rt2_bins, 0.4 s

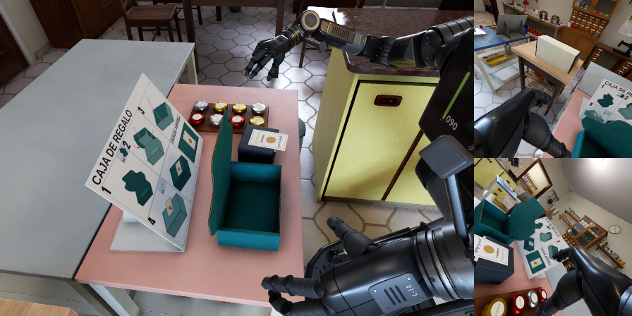R 434 -429 204, 51 18 -84, 60 63 50, 96, tips 15 -12 123, 23 106 124, 6 106 125, -10 40 66, -22 39 60. L 439 246 337, 33 -65 -68, -76 -61 21, 96, tips 15 12 123, 21 -106 124, 4 -106 125, -13 -107 122, -28 -104 102. Base. Camera 523 415 687, -1 -70 -71, -100 3 -2

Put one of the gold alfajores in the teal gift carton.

0 126 112 126 117 117 127 0 128 128 128 128 128 128 128 128 128 128 128 128 128 128 128 128 128 128 128 128 128 0 128 128 128 128 128 128 128 128 128 128 128 128 128 128 128 128 128 128
